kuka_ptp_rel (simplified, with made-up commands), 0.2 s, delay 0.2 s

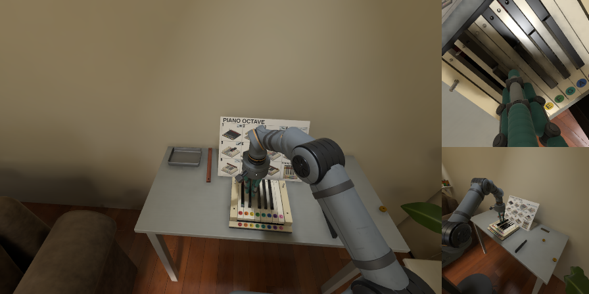R joints 61 -89 55 67 -19 67 11, 554 88 78, 1 0 -100, -1 -100 0, 18. Torso joints 738. Base. Camera 24 176 799, 74 6 -67, 8 -100 0

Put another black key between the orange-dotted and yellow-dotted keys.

PTP_REL {A1 0.14, A2 -0.14, A3 0.64, A4 0.03, A5 0.26, A6 -0.81, A7 0.26}
GRIP(10.3)
